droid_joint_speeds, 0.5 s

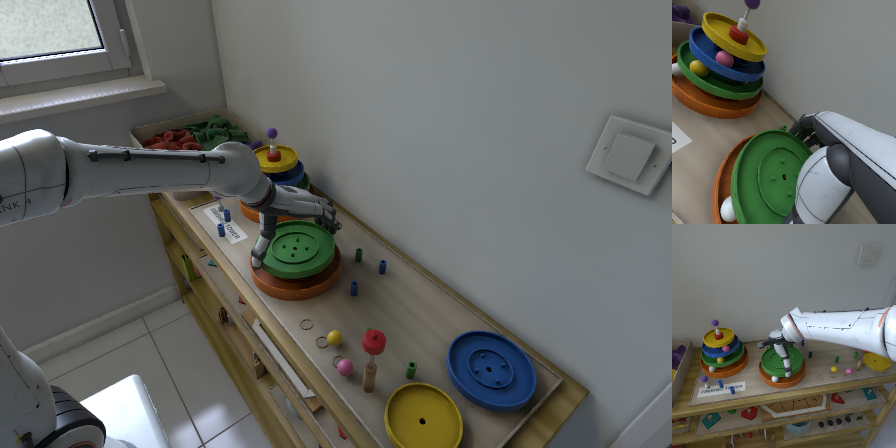R joints -22 -4 119 -26 33 16, 565 189 74, 2 -2 -100, 99 17 1, 136, tips 22 -30 165, 30 166 165, 6 168 165, -18 163 165, -40 158 138. Torso joints 348. Base. Camera 215 -412 663, 49 62 -61, 79 -61 2

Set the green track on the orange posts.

[0.00, -0.01, -0.02, 0.00, 0.05, -0.03, 0.00, 0.000, -0.051, -0.019, 0.003, 0.027, -0.013, -0.001, 0.025, -0.010, -0.002, 0.020, -0.010, 0.000, 0.006, -0.006, 0.000, 0.000, 0.000, 0.000]
